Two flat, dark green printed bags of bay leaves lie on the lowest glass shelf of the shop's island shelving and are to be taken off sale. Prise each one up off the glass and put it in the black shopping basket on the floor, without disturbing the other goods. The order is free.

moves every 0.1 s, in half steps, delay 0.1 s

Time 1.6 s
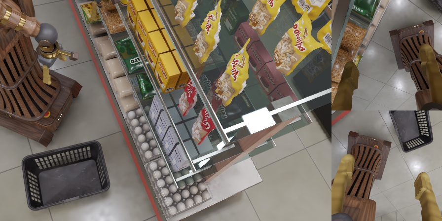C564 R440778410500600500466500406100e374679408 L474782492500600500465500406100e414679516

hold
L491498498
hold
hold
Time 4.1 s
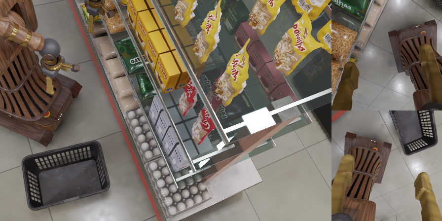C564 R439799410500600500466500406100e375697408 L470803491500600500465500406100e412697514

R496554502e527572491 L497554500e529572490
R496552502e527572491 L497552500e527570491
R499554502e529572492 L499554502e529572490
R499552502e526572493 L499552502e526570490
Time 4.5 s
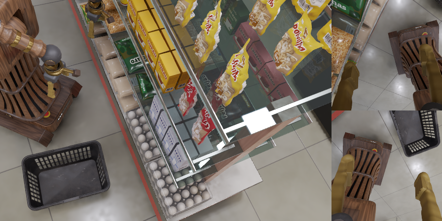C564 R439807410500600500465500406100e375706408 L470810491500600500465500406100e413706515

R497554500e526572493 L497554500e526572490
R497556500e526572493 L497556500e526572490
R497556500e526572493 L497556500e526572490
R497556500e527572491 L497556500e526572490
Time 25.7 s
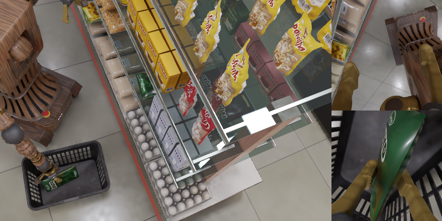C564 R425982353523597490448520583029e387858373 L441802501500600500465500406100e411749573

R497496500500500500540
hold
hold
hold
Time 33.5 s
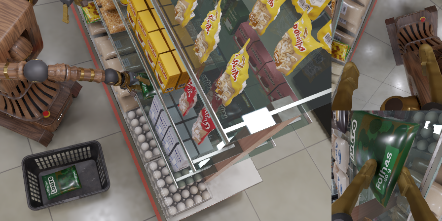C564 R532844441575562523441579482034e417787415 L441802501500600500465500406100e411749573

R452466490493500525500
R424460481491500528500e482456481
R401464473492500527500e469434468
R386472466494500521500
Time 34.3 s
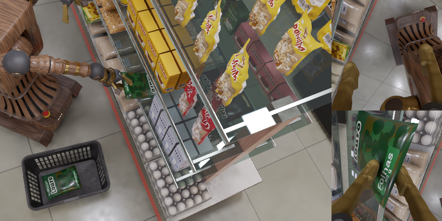C564 R509837434562576519427564478027e405765409 L441802501500600500465500406100e411749573

hold
R494500501499500502504
hold
hold
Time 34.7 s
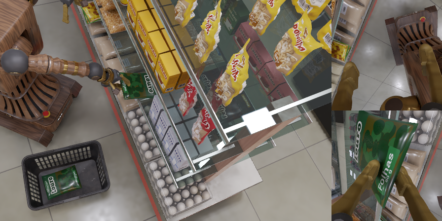C564 R508836434560577519426563478025e403763409 L441802501500600500465500406100e411749573

R497498500500500500500
hold
hold
hold
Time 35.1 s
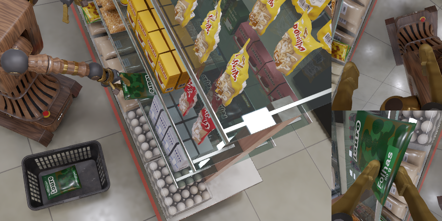C564 R508836433561577519426563478024e403763409 L441802501500600500465500406100e411749573

hold
R498500503501500498540
R500500503502498491540
R505504504505498484540
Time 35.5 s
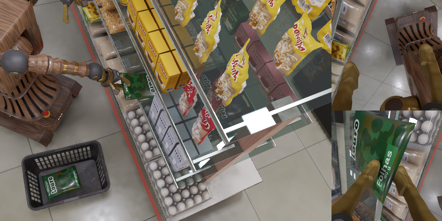C564 R508837434561577519426564478030e403763408 L441802501500600500465500406100e411749573

R509506505508496471534
R515508507513496461500
R515508507515496456500
R517508508514496453500
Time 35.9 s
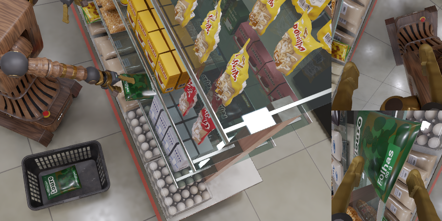C564 R510838434572566524437575480072e403764406 L441802501500600500465500406100e411749573

R515506510514496453500
R515508510516494451500
R515506510516494451500
R514508508514494453500e536592452
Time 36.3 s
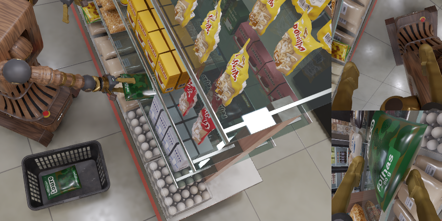C564 R513840435585543530459590486072e405768402 L441802501500600500465500406100e411749573

R512504507513496457500e533588465
R508504506512496466500
R503502505507498478500
R499500504504498488500
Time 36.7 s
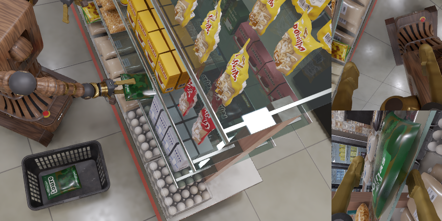C564 R516841436591521534481598492072e409778396 L441802501500600500465500406100e411749573

hold
hold
hold
R496496502500500500460
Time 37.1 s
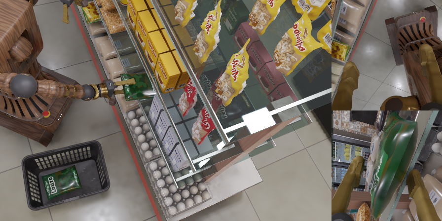C564 R516841436592518535484598493072e410781395 L441802501500600500465500406100e411749573

R496496502500500500460
R496496502500500500460
R498498503500500500469
hold
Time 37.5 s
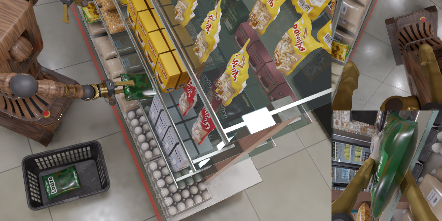C564 R516841436592518535484598493038e410781395 L441802501500600500465500406100e411749573

hold
R494494501
R481480495
R466464486
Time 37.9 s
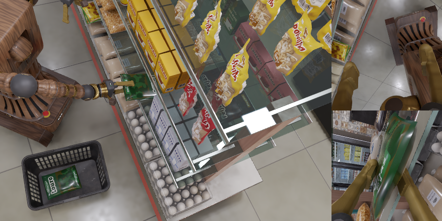C564 R516841436592518535483598493030e410781395 L441802501500600500465500406100e411749573

R452454477503502500495
R442454470504504501500
R432460454512508504500
R420466440518514506500
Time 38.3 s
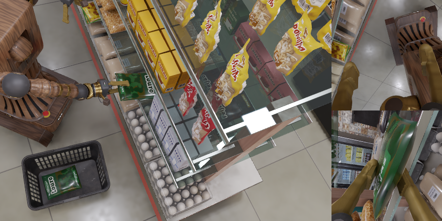C564 R509835432592518534483598494029e405774391 L441802501500600500465500406100e411749573

R411470425524518509500
R407476421528520509500e440474434
R416484426525520510500e446484442
R427498435520520510500
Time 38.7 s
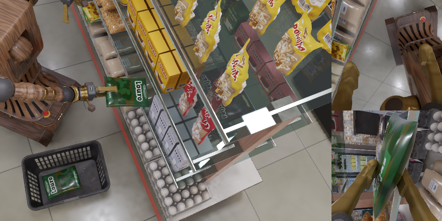C564 R495831420594519527478597509029e395767382 L441802501500600500465500406100e411749573

R434522435516522515500
R432544431512526520500
R428566423513530526500
R424578419510532529500
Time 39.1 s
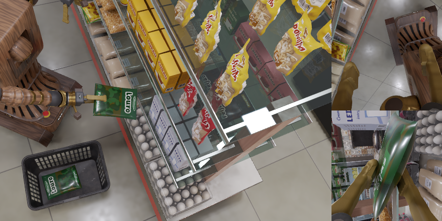C564 R484834410595525517472594520029e387763376 L441802501500600500465500406100e411749573

R420584417511534531500
R417588414511534531500e500512487
R419590413511536531500e503514487
R420590414511536531500e507518488
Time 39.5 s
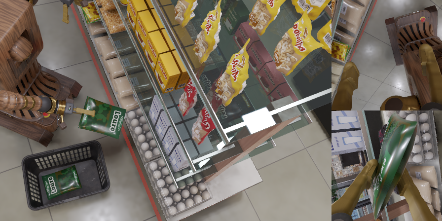C564 R472848396592540502461586532029e383763372 L441802501500600500465500406100e411749573

R423596416510536533500e516524490
R426600419507536533500
R433608424504536534500
R439614429503534535500
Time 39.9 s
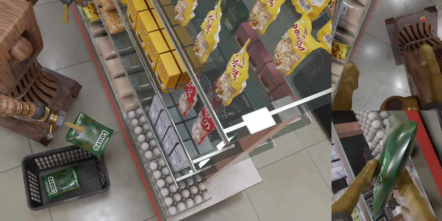C564 R460864383582556488454577545029e383765370 L441802501500600500465500406100e411749573

R444618433501534534500
R446620437501534534500
R447620435501534534500
R446620437500534536500e570570527
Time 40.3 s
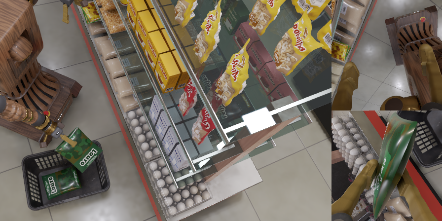C564 R451883372566571474450567555029e390771371 L441802501500600500465500406100e411749573

R446618437500532536500e569574532
R447612441500532533500e568578536
R454598448499528527500
R462578457500524523500
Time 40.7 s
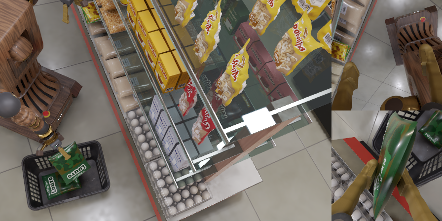C564 R443902362546582464449557564029e399781374 L441802501500600500465500406100e411749573

R474548475
hold
R492506497
hold
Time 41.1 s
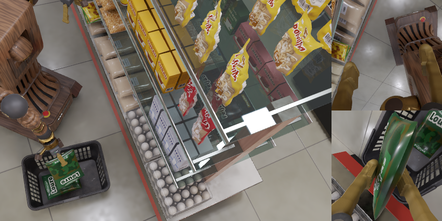C564 R440910357536585461450553569029e404788376 L441802501500600500465500406100e411749573

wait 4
R497498498
hold
hold
hold
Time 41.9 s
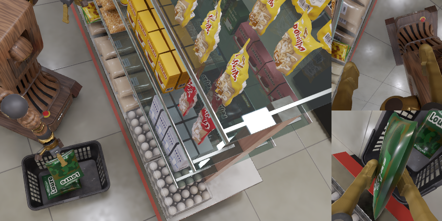C564 R440910357536585461450553569029e404788376 L441802501500600500465500406100e411749573

hold
R494520498
R494546495502502501500
R492580491503502502500
R493602487505504504500
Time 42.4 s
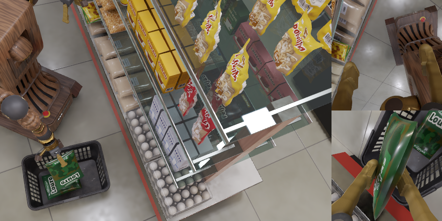C564 R439913357536585461450552569029e404791375 L441802501500600500465500406100e411749573

R491616485505504504500
R491622485505504504500
R490624487505504504500
R488624486505504504500e502634514
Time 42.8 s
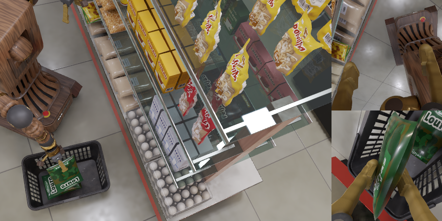C564 R439928355533587462450550571029e406807373 L441802501500600500465500406100e411749573

R488624486506504502500e497636523
R488622486506504502500e491638528
R488618486505502504500
R490608487505502504500
